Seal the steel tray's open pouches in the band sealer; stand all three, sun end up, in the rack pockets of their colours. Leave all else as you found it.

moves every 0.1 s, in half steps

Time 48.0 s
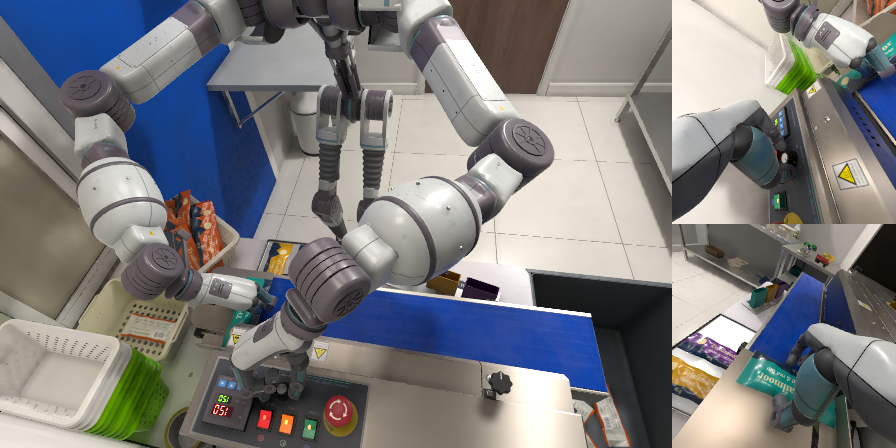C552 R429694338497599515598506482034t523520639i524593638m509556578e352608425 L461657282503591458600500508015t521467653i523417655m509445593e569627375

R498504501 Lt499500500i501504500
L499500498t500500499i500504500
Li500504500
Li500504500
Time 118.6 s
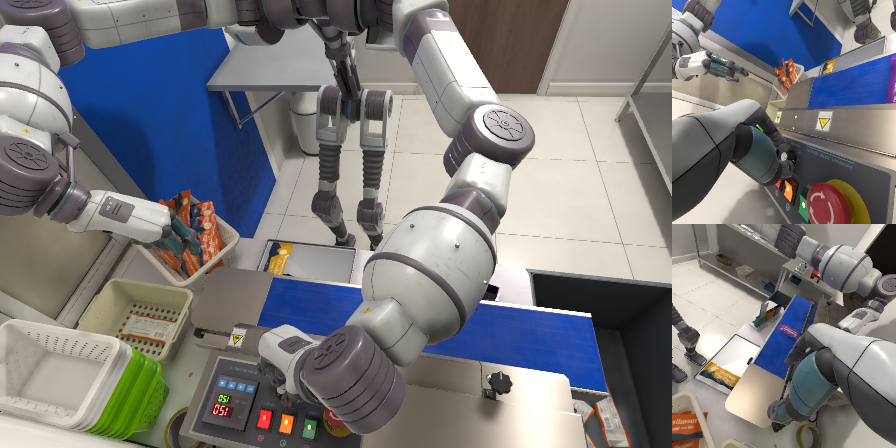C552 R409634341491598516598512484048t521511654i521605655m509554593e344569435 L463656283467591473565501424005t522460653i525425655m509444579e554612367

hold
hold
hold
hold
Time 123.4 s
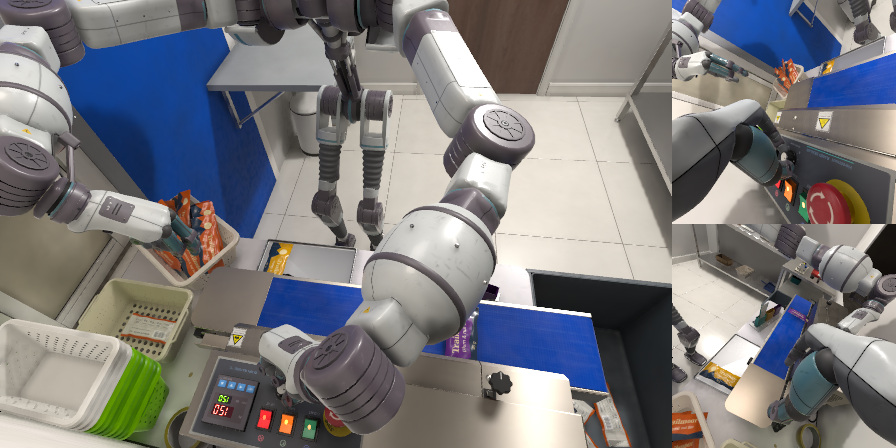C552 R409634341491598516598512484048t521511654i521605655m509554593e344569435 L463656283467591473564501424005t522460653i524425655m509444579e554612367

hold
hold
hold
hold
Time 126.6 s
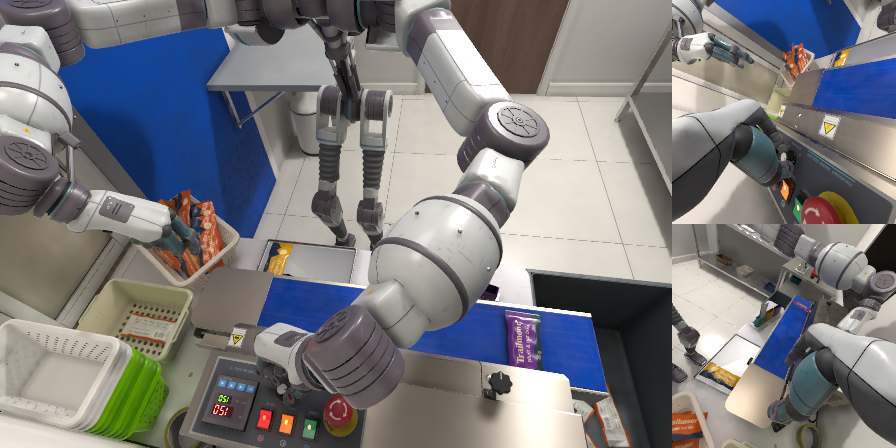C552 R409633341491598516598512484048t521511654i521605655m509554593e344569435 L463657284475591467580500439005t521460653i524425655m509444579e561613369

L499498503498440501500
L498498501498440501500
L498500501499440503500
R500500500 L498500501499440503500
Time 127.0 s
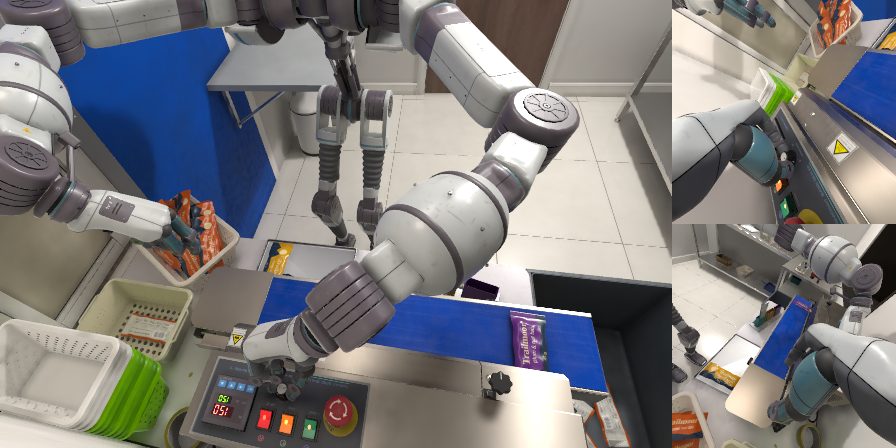C552 R408633341491598516598512484048t521511654i521605655m509554593e344569435 L462656284491591459598500478005t521460653i524425655m509444579e573610372

L498500501499440503500
L497500499498440501500
L497500499498442501500
L499498498498456501500
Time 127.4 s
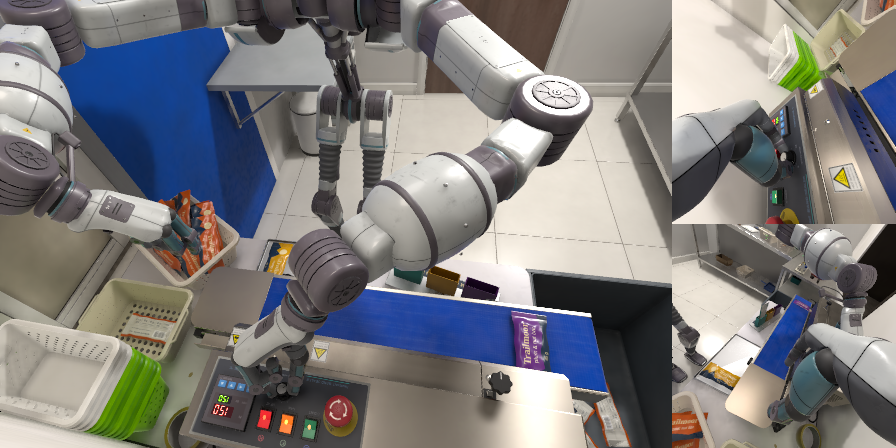C552 R409633341491598516598512484048t521511654i521605655m509554593e344569435 L462656284508591458598500519005t520460653i524425655m509444579e576606373

L501498497498470501500
L503498497498478501500
L503498497498480501500
L499498498498480501500e490516498
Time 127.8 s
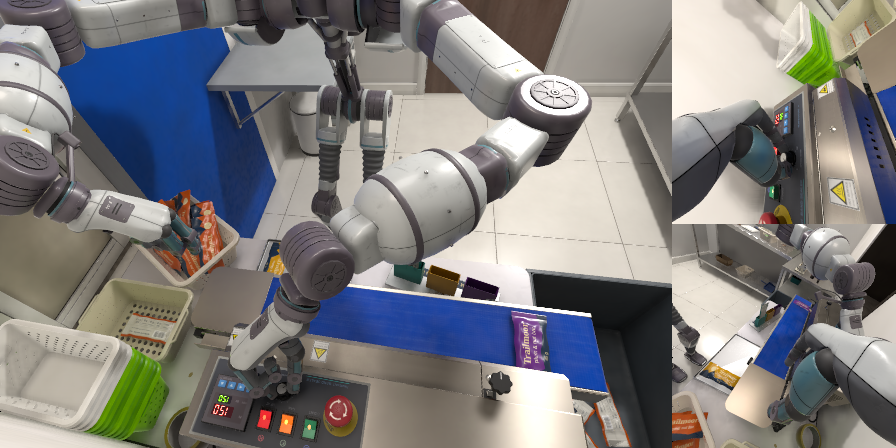C552 R408633341491598516598512484048t521511654i521605655m509554593e344569435 L462656284513591460594501533006t518461653i524426654m509444579e576605373

L501498497499480498500e484560503
L506500498499484498500t509480494i503518493e484566504
Lt508482495i502515495
Lt504493498i501507498
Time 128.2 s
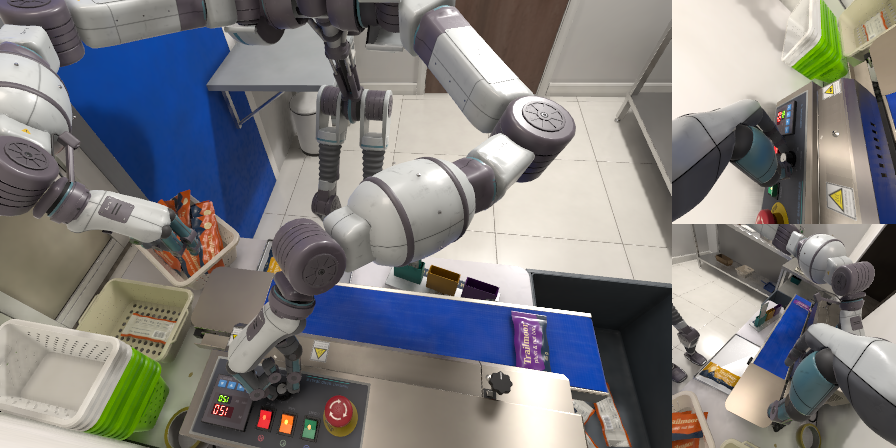C552 R408634341491598516598512484048t521511654i521605655m509554593e344569435 L462656283516591461591501541006t518462653i525426654m509444579e573615373

Lt500501500i499500500
Li499500500
Lt500501500i499500500
Lt500502500
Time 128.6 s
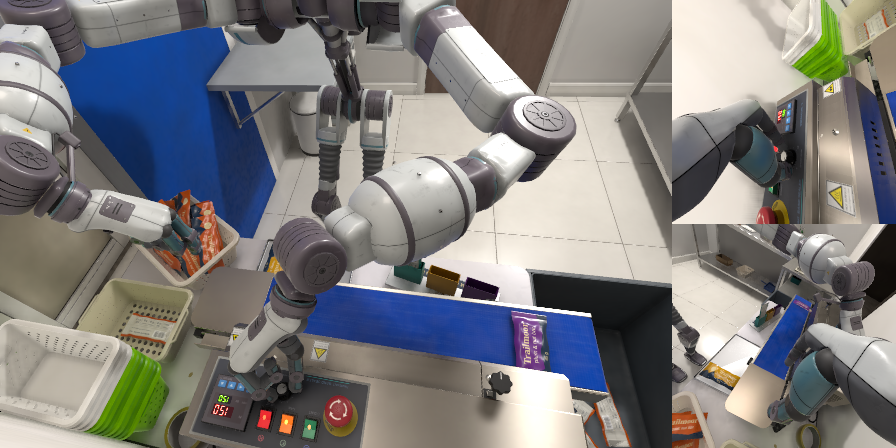C552 R409633341491598516598512484048t521511654i521605655m509554593e344569435 L462656283517590461591501541009t518462653i524422655m509444579e573615374

L502500499t500503500i501500499
Lt501506500i500496499m500500502
Lt502506500i499492499m500502505
Lt502504500i498492499m500502509
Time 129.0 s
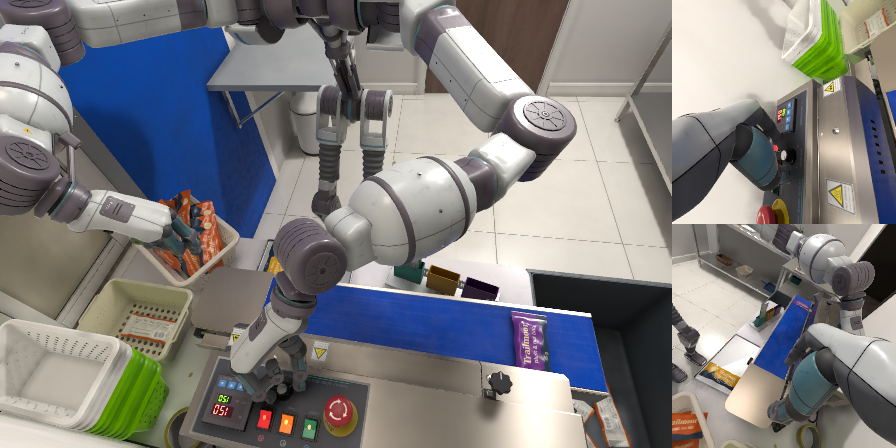C552 R409633341491598516598512484048t521511654i521605655m509554593e344569435 L463656283517590461591501541017t519469653i523417654m509446582e574615374

Lt502502500i499496500m500501509
Lm500499508
Li500501501m500499504
L498492501m500500503
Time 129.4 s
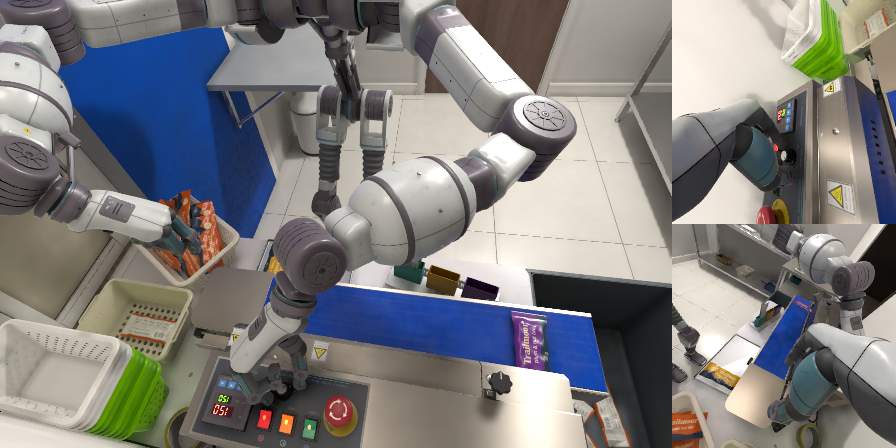C552 R409633341491598516598512484048t521511654i521605655m509554593e344569435 L463656283517590461591501541019t521469653i523414655m509446591e574615374

L498482501
L500468500
L500458500
L500460500
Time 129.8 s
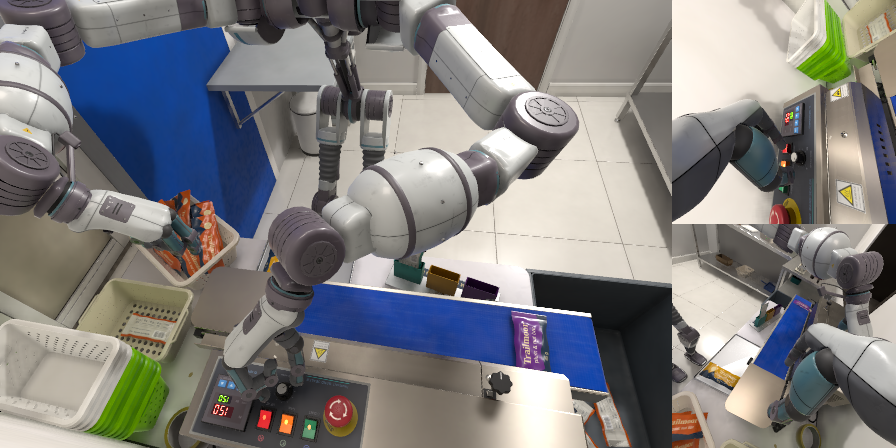C552 R409633341491598516598512484048t521511654i521605655m509554593e344569435 L463649283517590460591501541019t521469653i523414655m509446592e573613373

L498470501
L500486500
L500494500
hold
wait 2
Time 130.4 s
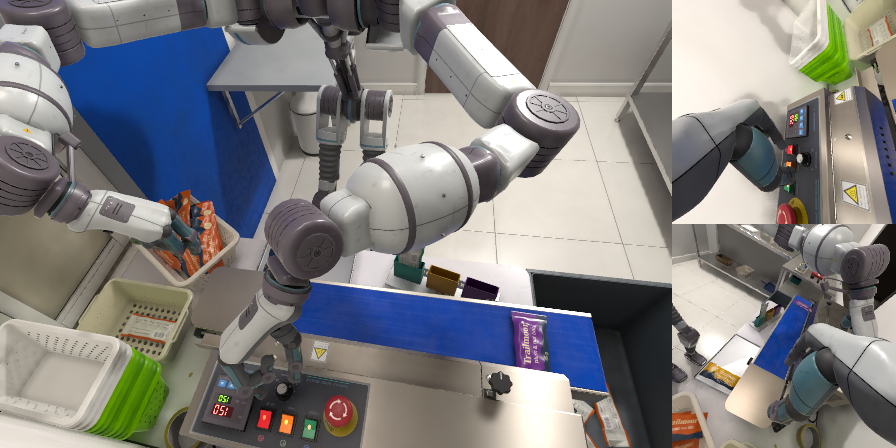C552 R409633341491598516598512484048t521511654i521605655m509554593e344569435 L462646283517590461591501541019t521469653i523414655m509446592e573611373

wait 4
Li500499500
Lt500508502i499490502
Lt500523503i499479502
Lt501532501i499465499
Lt501531498i500467496
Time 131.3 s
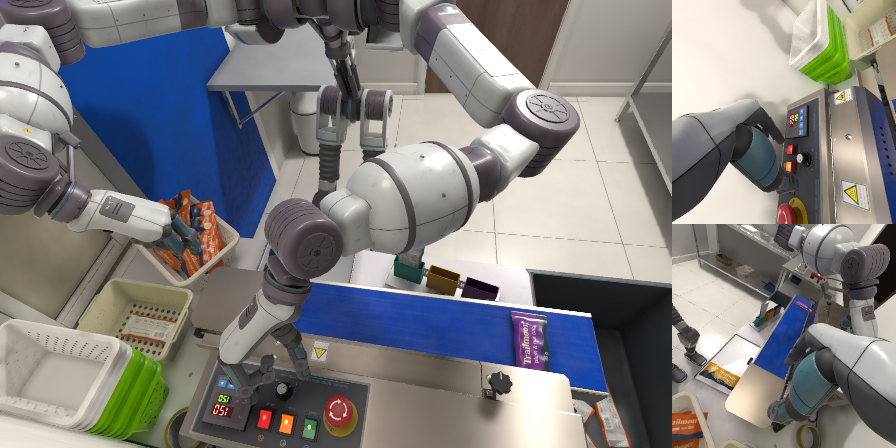C552 R409633341491598516598512484048t521511654i521605655m509554593e344569435 L462646283517590461591501541051t521490656i521392657m509446593e573611373

Lt501524496
hold
hold
hold
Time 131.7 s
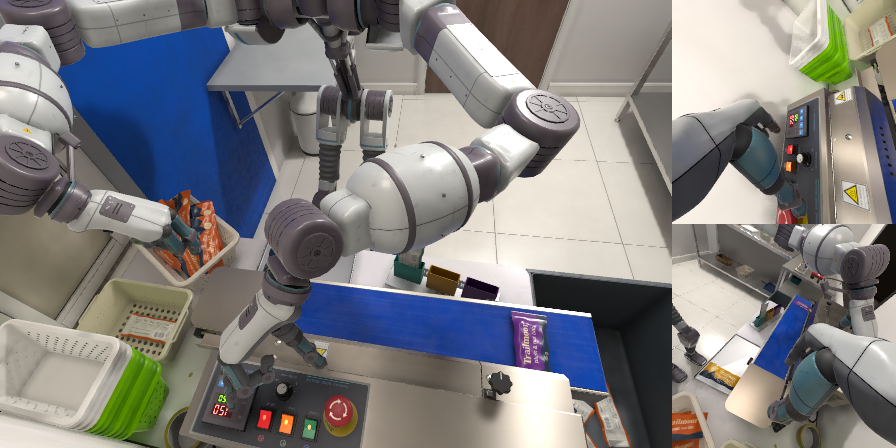C552 R409633341491598516598512484048t521511654i521605655m509554593e344569435 L462646283517590461591501541084t522513652i522371653m509446593e573611373

L514494512503506501500t500494501i500508502
L531490528504514500500t500490502i500511502
L557482548507524501500t500488501i500513501
L577478565512534502500t500489500i500511500e589486541
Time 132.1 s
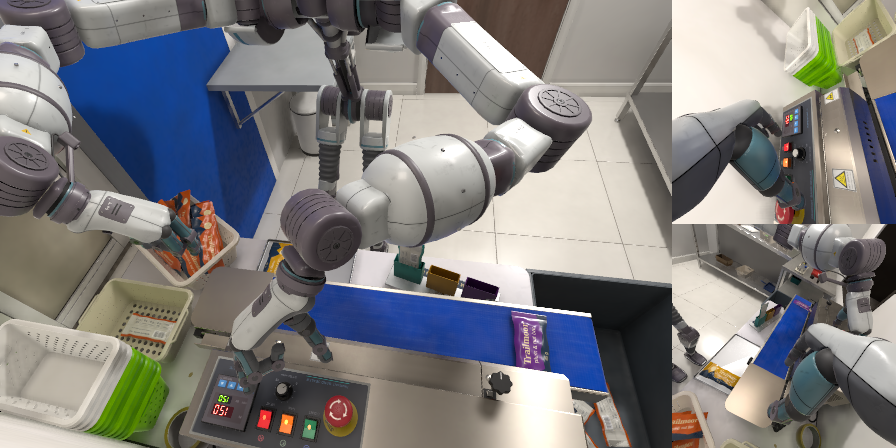C552 R408634341491598516598512484048t521511654i521605655m509554593e344569435 L468645289513591461595500532069t522504654i522382655m509446593e581611376

L597474574514540503500t500490500i500511500e600484551
L604478576514542503500t499490500i499505500e596488557
L615490562512536503500t500496500i500505500
L627506548512528502500t500497500i500504500
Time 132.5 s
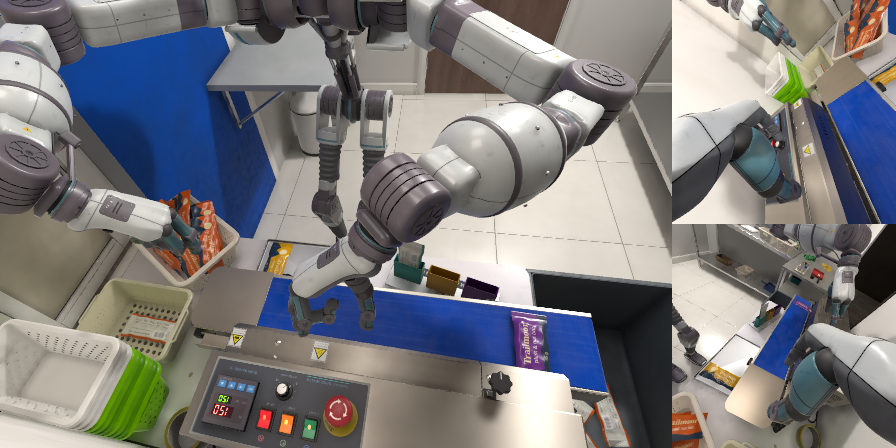C552 R409633341491598515598512484048t521511654i521605655m509554593e344569435 L489640304501594466600500505053t521492654i521392655m509446593e601608388

L640524534509520501500t500497500
L650530521504516500500
L657534518504514500500t500499500i500502500
L657536518504512498500t500493500i500509500m500500498
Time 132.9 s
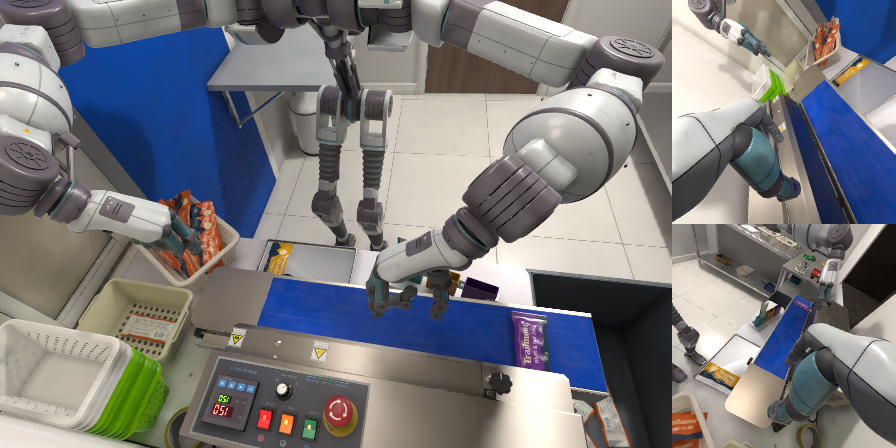C552 R409634341491598516598512484048t521511654i521605655m509554593e344569435 L519646310496595469600501492049t521490654i522396655m509446593e619607405

L656536519504512498500t500499500i500499500m500499500
L652536516502512499500i500497500m500500501
L647540514502510499500
L640544512502508499500
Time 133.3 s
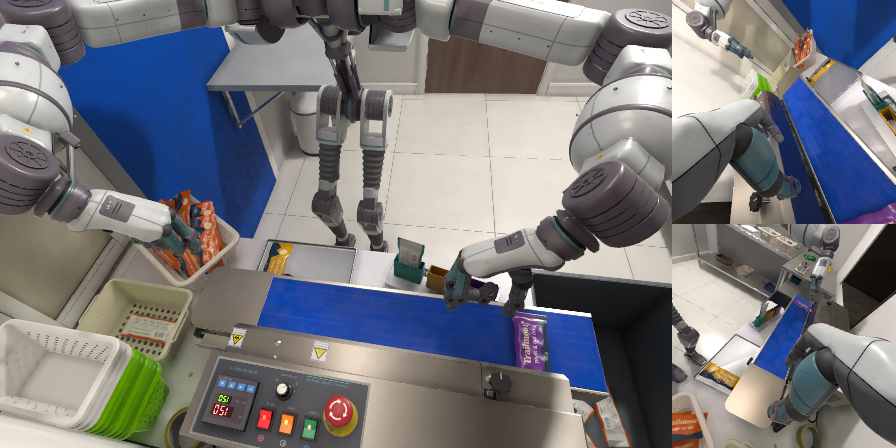C552 R409633341491598516598512484048t521511654i521605655m509554593e344569435 L551653314494595470599501483047t522488654i522396655m509446593e631604420

L619552504502506499500
L599560497502504499500
L579566492
L566560492
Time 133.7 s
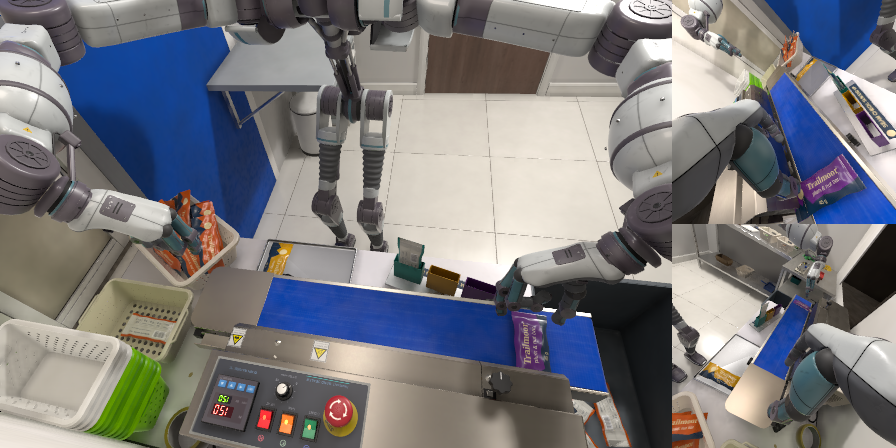C552 R409633341491598516598512484048t521511654i521605655m509554593e344569435 L573665315492595471598502480048t522489654i522395655m509446593e634603426

L545546494
L531530496
L514514498
hold
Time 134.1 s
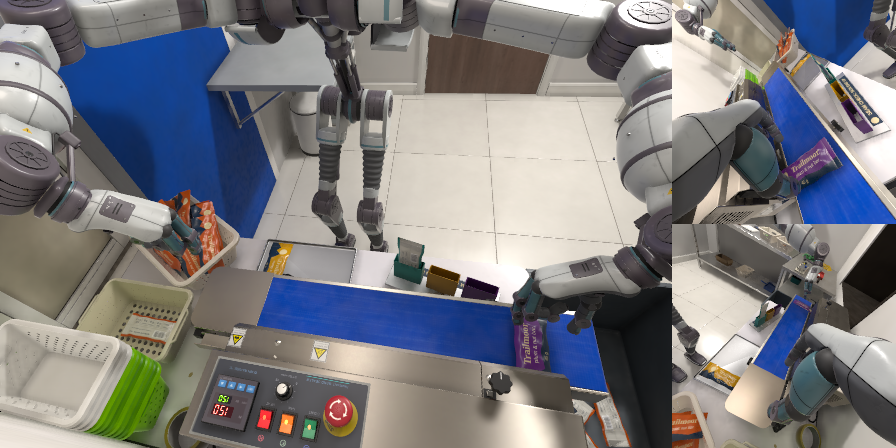C552 R409633341491598516598512484048t521511654i521605655m509554593e344569435 L580672314492596472598502480048t522489654i522395655m509446593e634604426

hold
hold
L499506498506500498500e493502490
L498514494514500496500e484508472
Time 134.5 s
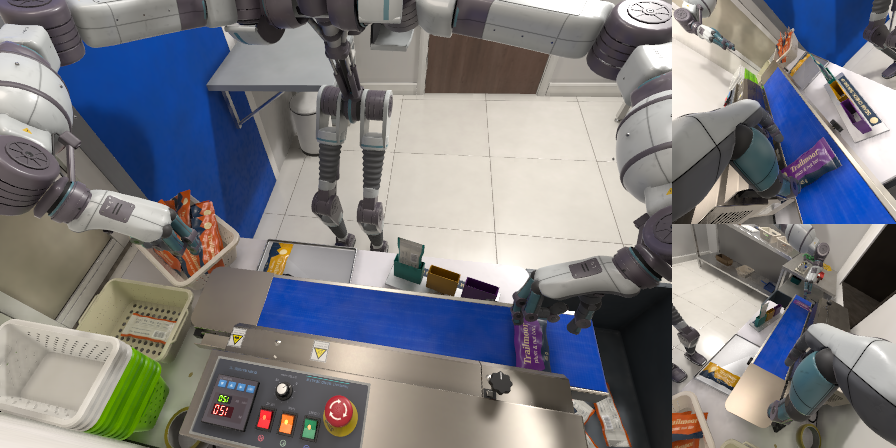C552 R409633341491598516598512484048t521511654i521605655m509554593e344569435 L580673314493596473598501480048t522489654i522395655m509446593e634604425

L495524487524502494500
L495536483532502493500
L491540480537502491500
L492542482539500490500
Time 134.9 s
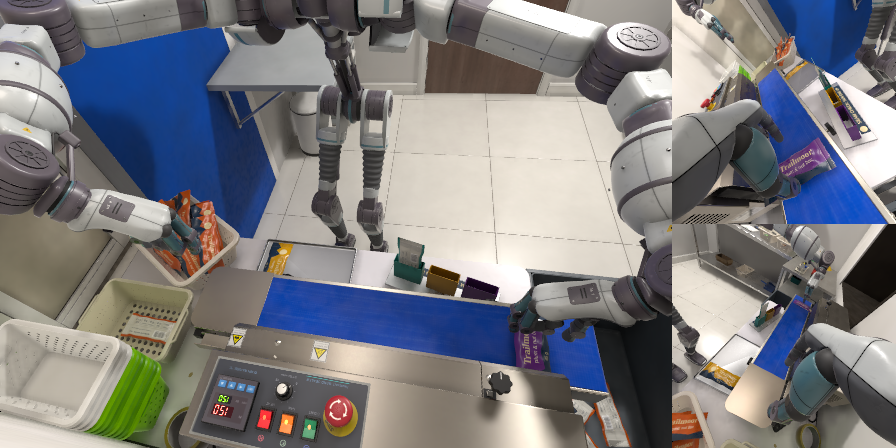C552 R409633341491598516598512484048t521511654i521605655m509554593e344569435 L579679312497600494598501479048t522489654i522395655m509446593e625610412

L493540483535500490500
L495538489527500491500
L498534494515500494500
L499530498506500498500
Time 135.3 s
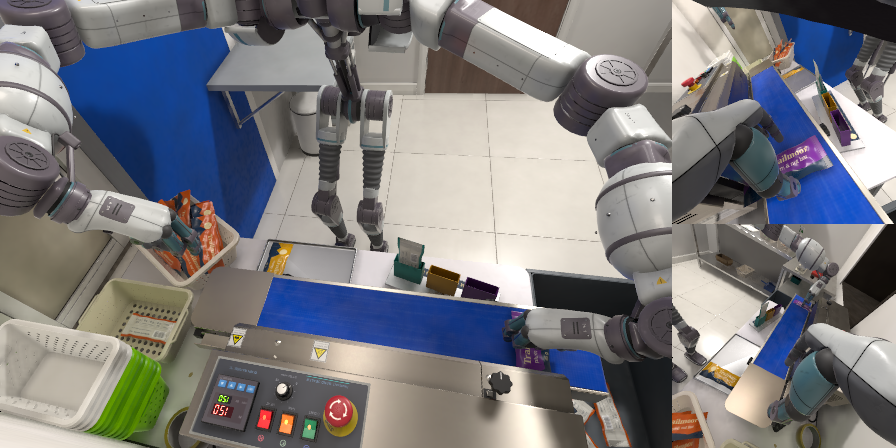C552 R409634341491598516598512484048t521511654i521605655m509554593e344569435 L578688310502599513598501479048t522489654i522395655m509446593e614616401

L500528500
L500526500
L502520499
L500514500
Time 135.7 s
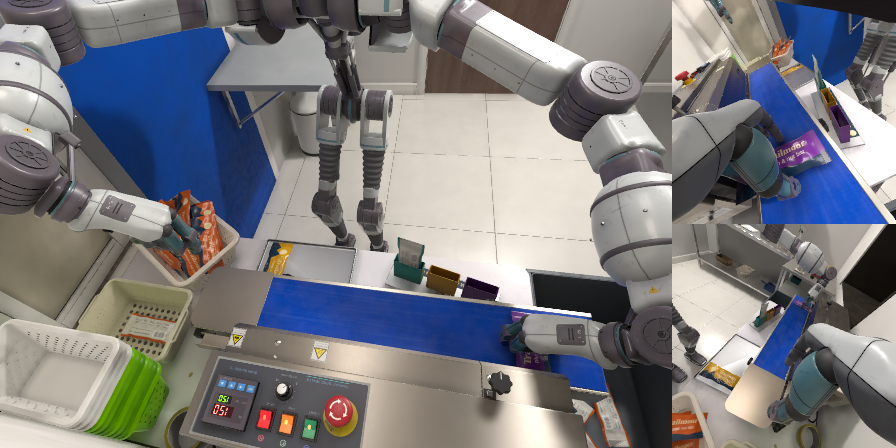C552 R409633341491598516598512484048t521511654i521605655m509554593e344569435 L578692310502599513598500479048t522489654i522395655m509446593e612618400

hold
L500512500
hold
Lt499499500
Lt499499499i499501499
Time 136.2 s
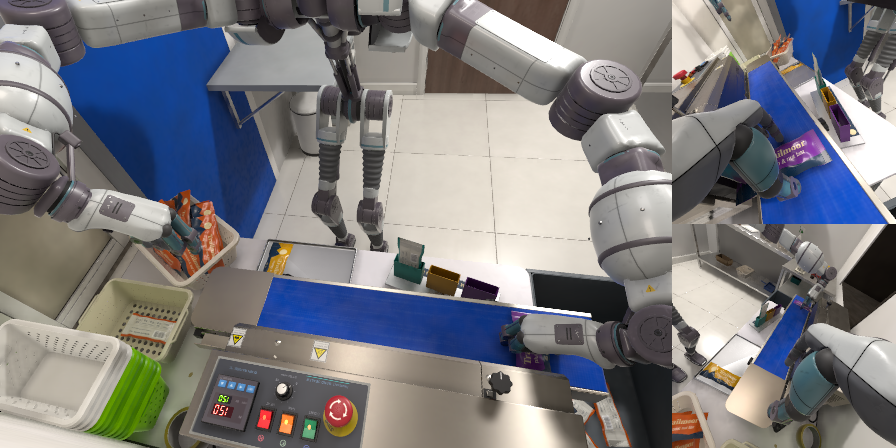C552 R409633342491598516598512484048t521511654i521605655m509554593e344569435 L578692310503599513598499479048t522489653i522395655m509446593e612618400

Lt500495494i500504494
L502512499t500494492i500505493
L500512500i501505492
L497508499t500496495i501504492
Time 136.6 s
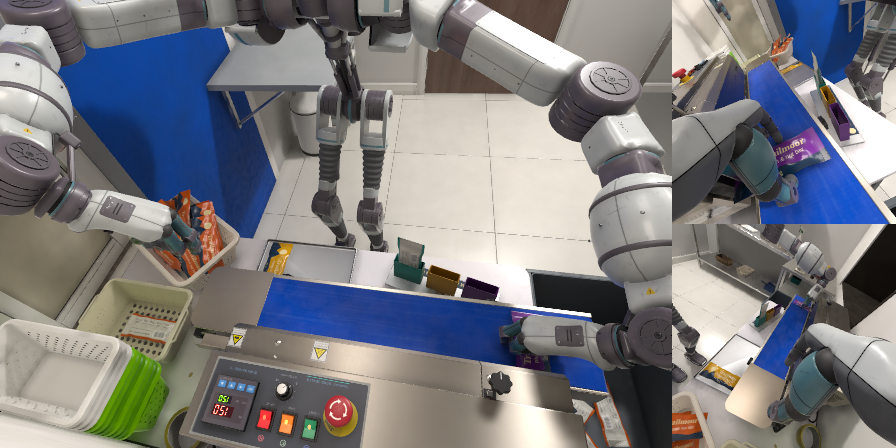C552 R409634341491598516598512484048t521511654i521605655m509554593e344569435 L579694310503599513598500479040t522484646i522401647m509446593e612619400

L498506501t501495492i502504492
L498506501t501495493i502504492
L500506500t500498499i500501501
L500506500t499497503i499503504m500500497
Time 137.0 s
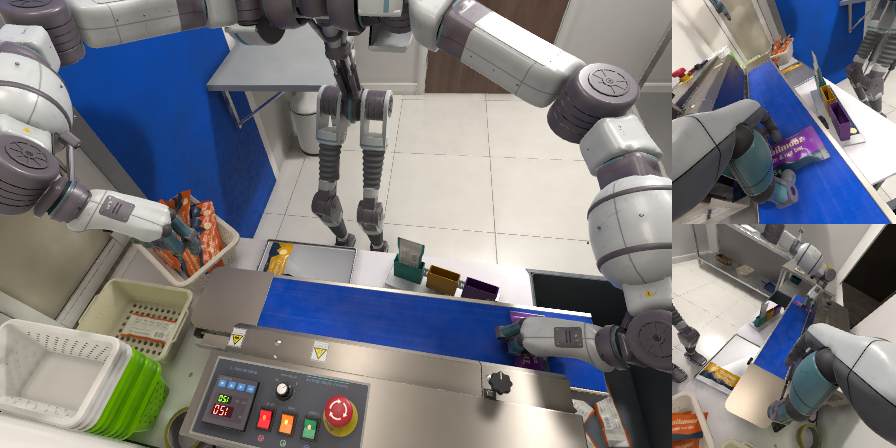C552 R409633341491598516598512484048t521511654i521605655m509554593e344569435 L578695310502599514598500479034t523480639i524405639m509446593e611619399

L500506500m500500496
Lt500495498i501504498
L500508500m500500497
Lm500500497
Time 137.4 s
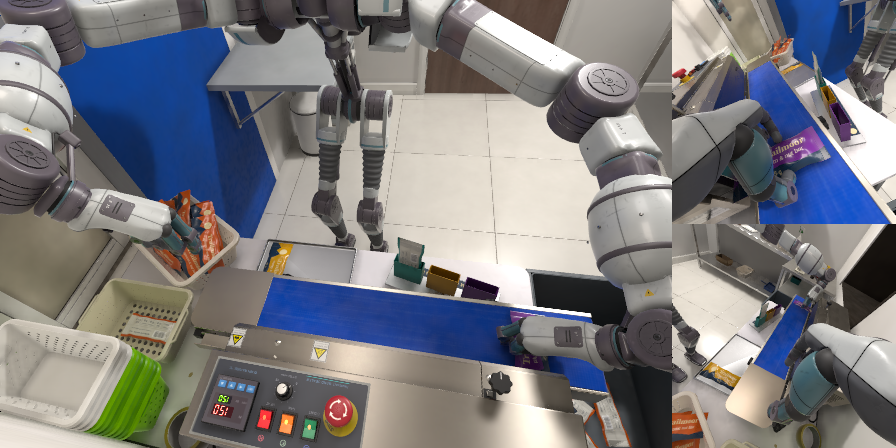C552 R409634342491598516598512484048t521511654i521605655m509554593e344569435 L578695310502599513598501479034t523480640i523405641m509446589e611619399

L502504499
L500502500
hold
hold
